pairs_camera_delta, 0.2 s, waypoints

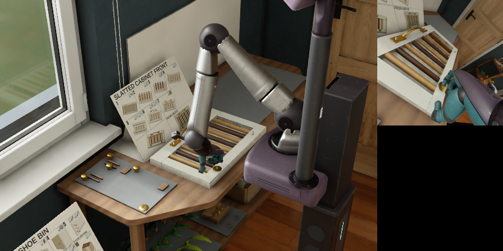R 72 159 2160, 0 83 56, 53 -47 71, 24, tips 16 20 106, 16 74 107, 6 44 74, -10 40 66, -21 39 59. Base. Camera 1382, -1 -83 -55

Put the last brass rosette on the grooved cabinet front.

position x=-57 y=+23 z=-36 rotation rx=-0.4 ry=+6.9 rz=+4.1 grip=-1 thumb thumb_x=+0 thumb_y=+1 thumb_z=+0 index index_x=+0 index_y=+0 index_z=+0 middle middle_x=+0 middle_y=+0 middle_z=+0 ring ring_x=+1 ring_y=+0 ring_z=-1 little little_x=+0 little_y=-1 little_z=-1 | base forward=+0 left=+0 turn_left=+0.0
